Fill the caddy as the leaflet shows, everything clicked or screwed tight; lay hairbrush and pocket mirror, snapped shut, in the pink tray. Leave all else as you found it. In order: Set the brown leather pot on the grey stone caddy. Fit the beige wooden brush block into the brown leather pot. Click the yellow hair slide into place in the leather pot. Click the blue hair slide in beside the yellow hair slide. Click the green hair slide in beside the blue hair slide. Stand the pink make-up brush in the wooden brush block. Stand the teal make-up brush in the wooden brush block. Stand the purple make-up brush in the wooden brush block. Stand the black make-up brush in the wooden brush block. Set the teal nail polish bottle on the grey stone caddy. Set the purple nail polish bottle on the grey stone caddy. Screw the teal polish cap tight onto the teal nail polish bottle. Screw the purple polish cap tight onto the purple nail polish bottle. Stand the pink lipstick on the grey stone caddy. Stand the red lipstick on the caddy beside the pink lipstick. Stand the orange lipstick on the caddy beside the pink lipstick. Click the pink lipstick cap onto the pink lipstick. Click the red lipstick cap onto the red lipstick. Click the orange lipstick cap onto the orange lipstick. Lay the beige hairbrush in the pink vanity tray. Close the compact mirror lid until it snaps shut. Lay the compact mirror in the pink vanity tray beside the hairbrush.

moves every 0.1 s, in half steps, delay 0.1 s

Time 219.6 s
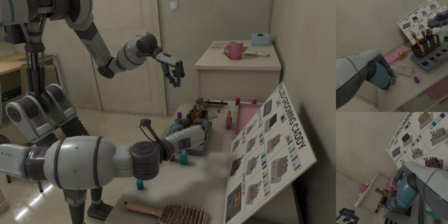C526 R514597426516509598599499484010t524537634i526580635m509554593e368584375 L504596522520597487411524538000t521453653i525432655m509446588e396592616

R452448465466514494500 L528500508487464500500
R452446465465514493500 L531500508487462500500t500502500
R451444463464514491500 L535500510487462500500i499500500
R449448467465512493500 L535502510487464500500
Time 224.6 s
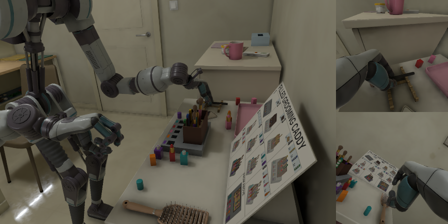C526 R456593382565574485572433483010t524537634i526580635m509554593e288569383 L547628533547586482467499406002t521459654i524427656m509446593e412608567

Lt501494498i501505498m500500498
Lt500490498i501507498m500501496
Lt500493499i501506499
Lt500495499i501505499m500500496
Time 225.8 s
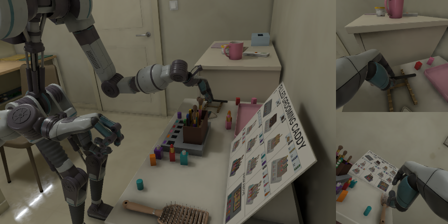C526 R456593382565574485572433483010t524537634i526580635m509554593e288569383 L548622533547587483466500406000t521457653i525429655m509445584e413607567

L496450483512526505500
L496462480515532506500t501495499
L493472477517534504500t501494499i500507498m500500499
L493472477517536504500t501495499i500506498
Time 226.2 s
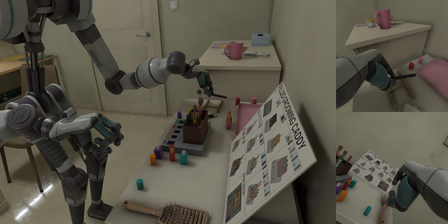C526 R456593382565574485572433483010t524537634i526580635m509554593e287569383 L546613529541590483448508415000t521456653i525431655m509445584e417605573

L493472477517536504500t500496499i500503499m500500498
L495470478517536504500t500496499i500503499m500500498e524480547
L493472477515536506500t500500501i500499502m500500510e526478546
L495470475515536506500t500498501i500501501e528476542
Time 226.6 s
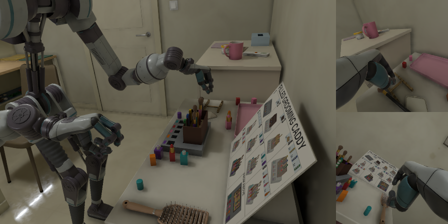C526 R456593382565574485572433483010t524537634i526580635m509554593e287569383 L544607524534593485428516432000t522452652i525434654m509445583e421602582

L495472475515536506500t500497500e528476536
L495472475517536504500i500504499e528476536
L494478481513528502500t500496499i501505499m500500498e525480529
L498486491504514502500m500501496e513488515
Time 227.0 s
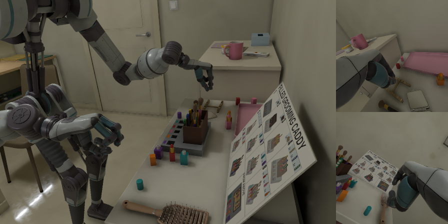C526 R456593382565574485572433483010t524537634i526580635m509554593e288569383 L543602519528595489413520454000t521451653i525434655m509445593e427597589

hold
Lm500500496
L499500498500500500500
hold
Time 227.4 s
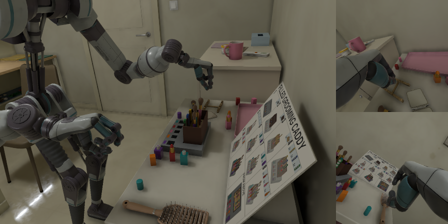C526 R456593382565574485572433483010t524537634i526580635m509554593e288569383 L543601519527596489412520457000t521451654i525435655m509446588e428596591

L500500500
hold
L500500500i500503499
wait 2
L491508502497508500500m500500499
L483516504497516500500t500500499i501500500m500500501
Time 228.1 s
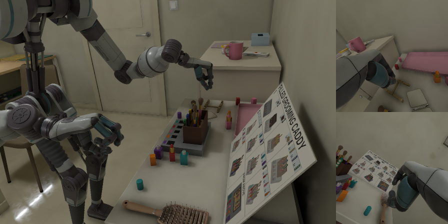C526 R456593382565574485572433483010t524537634i526580635m509554593e288569383 L543601519527596489412520457000t521451654i525435655m509446587e429596591

L475524508494522500500t500507499i499492500m500500503
L471526509493526498500t500512499i498486500m500500506
L465530508492530499500t500512500i498486500
L464532510492532499500i499492500
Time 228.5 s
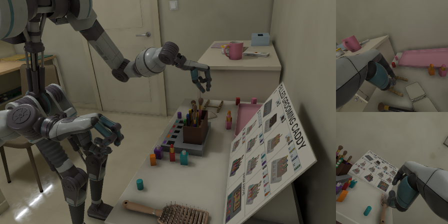C526 R456593382565574485572433483010t524537634i526580635m509554593e287569383 L538605519525595483407519470000t521457653i524428655m509446590e422594600

L464532510492532499500t500503501
L467532510492530499500e470462576
L471526509492528499500e477462569
L474524509493526501500t500499500e482464560
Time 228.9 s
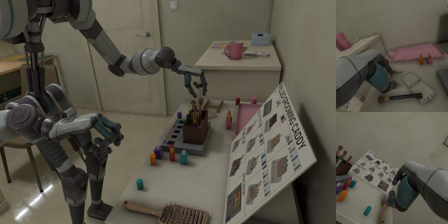C526 R456593382565574486572433483010t524537634i526580635m509554593e287569383 L531611521521594473402519490012t521465653i523420655m509446592e414589615

L477522507493522501500e486466549
L480520504493518501500
L483516504494516500500
L485514504496512501500
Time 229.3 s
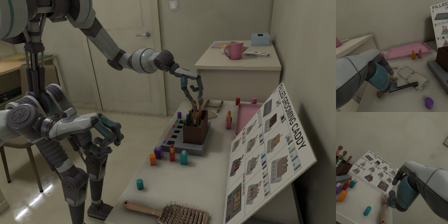C526 R456593382565574485572433483010t524537634i526580635m509554593e288569383 L526616521516593466402519505011t521464653i523420655m509446592e411582625

L493506504497508500500
hold
L500502500
hold
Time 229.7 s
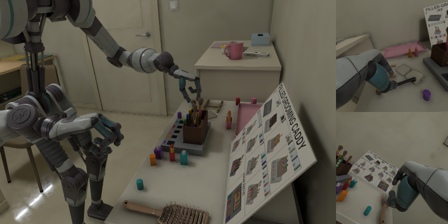C526 R456593382565574485572433483010t524537634i526580635m509554593e287569383 L523618522514592463402519510011t521464653i523420655m509446592e411579629

hold
hold
L499518498
L499536498500502500500
L499546498
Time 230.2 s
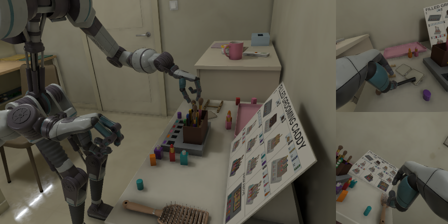C526 R456593382565574485572433483010t524537634i526580635m509554593e288569383 L524619522514592463402519510011t521464653i523420655m509446592e410579629

L502540499
L499536498
L499526498
L500514500
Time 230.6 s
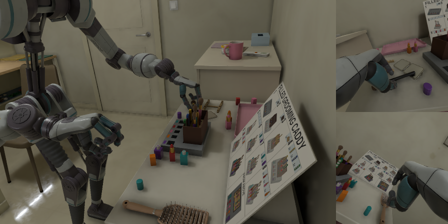C526 R456593382565574485572433483010t524537634i526580635m509554593e288569383 L523627521513592463402519511011t521464653i523420655m509446592e409582627

hold
hold
hold
L502508499500500500500t499498500i500504500
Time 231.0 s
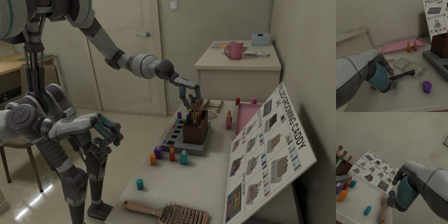C526 R456593382565574485572433483010t524537634i526580635m509554593e287569383 L523628522513592463402519511009t522462653i523420655m509446592e408582627

Lt499496500i501506500
Li501506500
L503508500t499496500i501506500
Lt499497500i501506500
